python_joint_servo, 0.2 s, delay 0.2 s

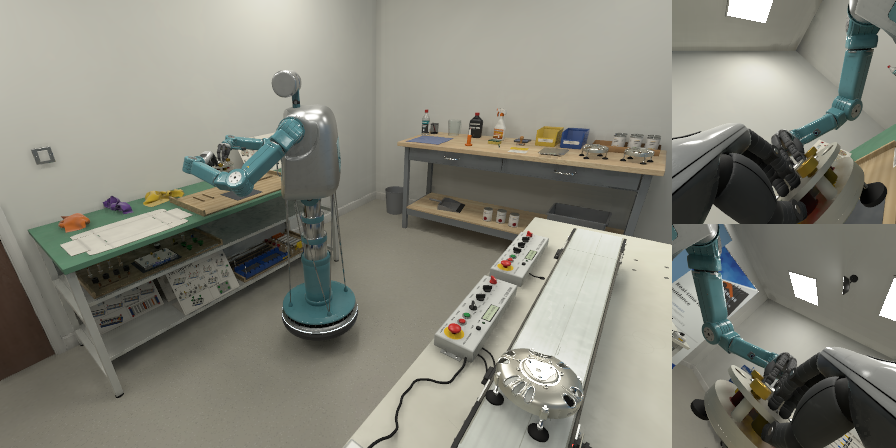R joints 50 34 -43 86 127 -60 -71, 475 -54 310, 0 72 -69, 0 69 72, 13, tips 15 29 124, 24 56 124, 6 58 124. L joints 48 34 -39 86 125 -64 -70, 474 64 311, 0 -72 -69, 0 69 -72, 13, tips 14 -27 124, 23 -54 125, 6 -56 124. Torso joints 410. Base. Camera -247 1777 739, 6 -91 -41, -100 -5 -4
right.servo_j([0.864, 0.600, -0.750, 1.502, 2.222, -1.053, -1.243])
right.gripper.move(0.013)
right.move_thumb(0.015, 0.029, 0.124)
right.move_index(0.024, 0.056, 0.124)
right.move_middle(0.006, 0.058, 0.124)
left.servo_j([0.831, 0.587, -0.675, 1.500, 2.177, -1.111, -1.218])
left.gripper.move(0.013)
left.move_thumb(0.014, -0.027, 0.124)
left.move_index(0.023, -0.054, 0.125)
left.move_middle(0.006, -0.056, 0.124)
torso.move(0.410)
base.move(0.000, 0.000, 0.000)

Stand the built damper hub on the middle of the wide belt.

right.servo_j([0.874, 0.608, -0.759, 1.516, 2.210, -1.048, -1.225])
right.gripper.move(0.000)
right.move_thumb(0.018, 0.055, 0.115)
right.move_index(0.022, 0.048, 0.121)
right.move_middle(0.006, 0.054, 0.123)
left.servo_j([0.841, 0.593, -0.685, 1.513, 2.164, -1.104, -1.199])
left.gripper.move(0.000)
left.move_thumb(0.017, -0.053, 0.115)
left.move_index(0.022, -0.052, 0.124)
left.move_middle(0.005, -0.049, 0.121)
base.move(-0.016, 0.007, 0.050)
